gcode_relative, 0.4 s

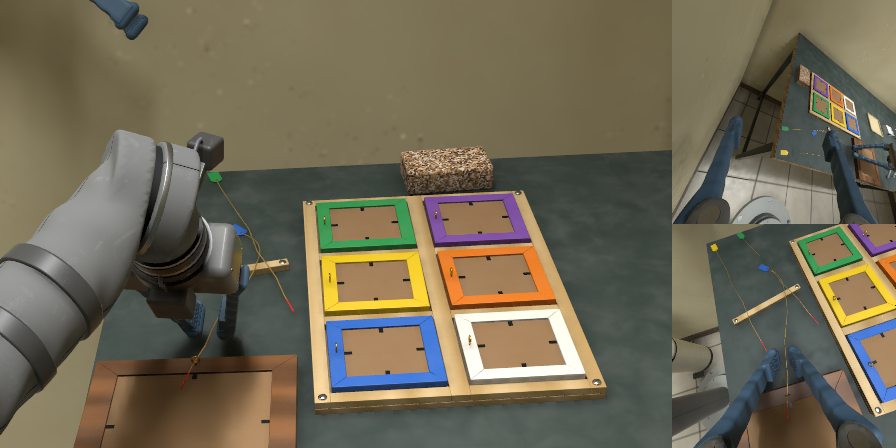R 558 -105 832, 24 52 -82, 91 -42 0, 13. L 568 344 970, 66 -42 -62, -17 -89 42, 124. Camera 426 -956 1413, 25 83 -49, 95 -30 -3

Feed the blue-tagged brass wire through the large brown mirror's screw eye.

T1 G91 G1 X-3.0 Y-9.6 Z35.0 A0.0 B0.0 C0.0 S35.0
